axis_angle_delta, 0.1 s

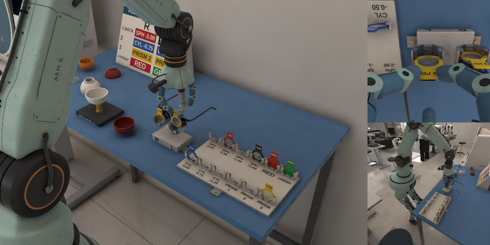R 457 -19 120, 2 0 -100, 64 77 2, 44, tips 0 -18 147, 15 9 147, -47 27 147. Base. Camera -292 -488 688, 70 42 -57, 50 -86 -2

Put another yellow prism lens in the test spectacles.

position: -0.1 0.0 -0.7; gripper: 2.9; thumb: 0.0 0.5 -0.1; index: -0.5 -0.7 -0.3; middle: 0.0 0.0 0.0
base: 0.0 0.0 0.0
